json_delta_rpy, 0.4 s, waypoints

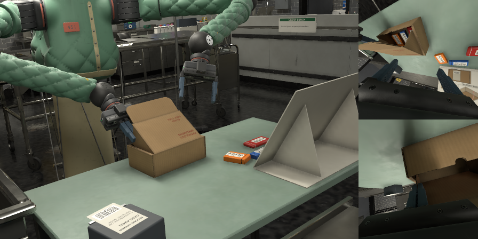R 788 1 103, 80 23 -55, -24 97 4, 2. L 762 247 192, 48 -36 -80, 31 92 -23, 101. Base. Camera 1934 -336 504, -88 38 -28, 42 91 -6

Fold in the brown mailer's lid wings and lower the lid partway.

{"right": {"position": {"x": 0.5, "y": -0.3, "z": -0.9}, "rotation": {"roll": 0.2, "pitch": 0.4, "yaw": -0.1}, "grip": 0.00}, "left": {"position": {"x": 33.2, "y": -11.9, "z": 9.0}, "rotation": {"roll": -5.1, "pitch": 7.7, "yaw": -15.6}}, "base": {"forward": 0.1, "left": 0.0, "turn_left": 0.0}}
